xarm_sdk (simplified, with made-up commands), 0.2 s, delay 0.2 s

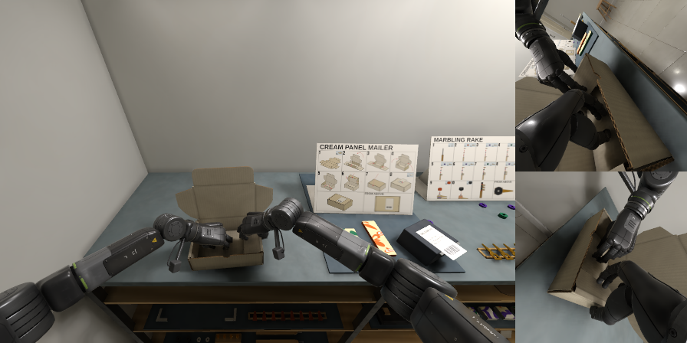R 524 12 55, 35 -6 -93, 12 99 -2, 43, tips 14 18 124, 24 76 125, 6 75 125, -10 40 63, -22 39 57. L 508 142 20, 35 -2 -94, -9 99 -5, 25, tips 15 -27 124, 24 -67 126, 6 -66 125, -10 -40 66, -22 -39 60. Base. Head 0 35. Camera 77 2 651, 82 0 -57, 0 -100 0
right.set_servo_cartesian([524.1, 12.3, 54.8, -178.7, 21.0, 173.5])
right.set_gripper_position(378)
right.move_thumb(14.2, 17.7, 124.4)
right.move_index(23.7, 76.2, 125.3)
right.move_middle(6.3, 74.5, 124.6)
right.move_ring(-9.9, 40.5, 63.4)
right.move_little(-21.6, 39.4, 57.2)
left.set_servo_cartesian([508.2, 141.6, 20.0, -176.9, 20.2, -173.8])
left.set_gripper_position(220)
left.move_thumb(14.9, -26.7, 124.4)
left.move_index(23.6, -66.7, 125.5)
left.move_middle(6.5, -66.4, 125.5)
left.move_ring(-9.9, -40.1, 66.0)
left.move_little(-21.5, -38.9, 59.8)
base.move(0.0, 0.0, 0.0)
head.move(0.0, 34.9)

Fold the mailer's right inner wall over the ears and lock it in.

right.set_servo_cartesian([523.6, 10.9, 45.5, -161.8, 20.5, 181.2])
right.set_gripper_position(179)
right.move_thumb(16.2, 32.7, 121.9)
right.move_index(22.7, 67.7, 124.2)
right.move_middle(6.3, 67.3, 123.5)
right.move_ring(-9.9, 40.5, 61.4)
right.move_little(-21.5, 40.1, 56.5)
left.set_servo_cartesian([507.1, 141.3, 8.7, -178.0, 19.9, -174.2])
left.set_gripper_position(307)
left.move_thumb(14.8, -26.6, 124.4)
left.move_index(26.7, -84.7, 127.7)
left.move_middle(6.5, -66.6, 125.6)
left.move_ring(-10.0, -40.9, 66.0)
left.move_little(-20.7, -39.2, 59.4)
